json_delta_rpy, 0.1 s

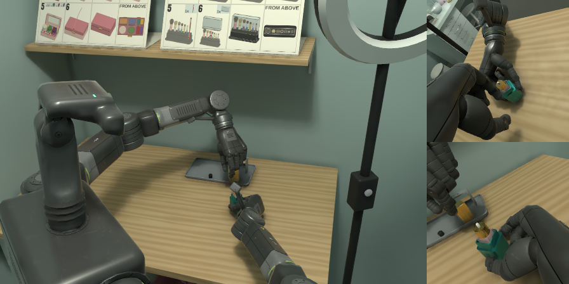R 559 196 828, 0 87 -50, 100 0 0, 16, tips 15 25 125, 15 68 125, 7 45 63, -10 43 55, -22 42 51. L 573 256 914, -4 0 -100, 19 98 0, 15, tips 15 -26 124, 15 -67 125, 7 -44 74, -10 -40 66, -21 -39 59. Base. Camera -54 -581 1616, 49 72 -49, 81 -59 -5

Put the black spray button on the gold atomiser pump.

{"right": {"grip": 0.01}, "left": {"position": {"x": 2.7, "y": 10.9, "z": -2.5}, "rotation": {"roll": -0.3, "pitch": 0.2, "yaw": 3.8}, "grip": 0.16}}
